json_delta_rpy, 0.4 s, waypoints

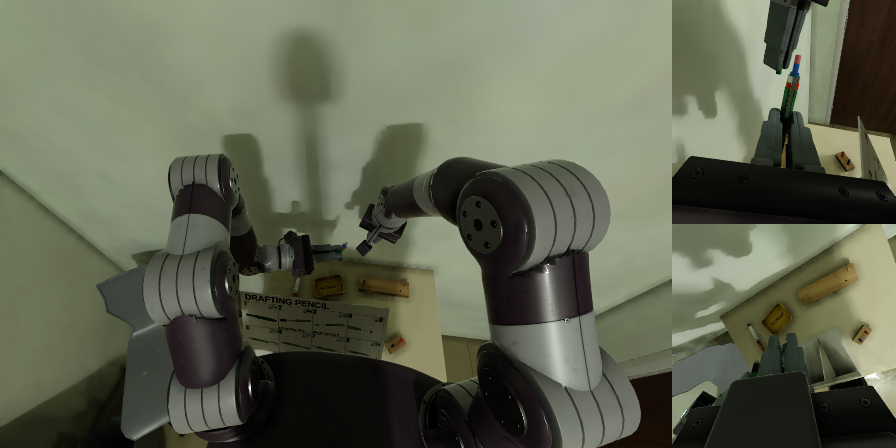R 454 -37 399, 31 12 -94, -29 -93 -22, 8. L 413 59 363, 35 -91 -21, -92 -29 -26, 12. Base. Camera 18 10 974, 63 8 -78, 13 -99 0

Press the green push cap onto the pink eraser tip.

{"right": {"position": {"x": -42.2, "y": 47.8, "z": 60.1}, "rotation": {"roll": 7.5, "pitch": 0.6, "yaw": -1.7}, "grip": 0.06}, "left": {"position": {"x": -0.1, "y": 0.0, "z": 0.1}, "rotation": {"roll": 0.0, "pitch": 0.0, "yaw": 0.1}, "grip": 0.00}, "base": {"forward": -0.1, "left": 0.0, "turn_left": 0.0}}
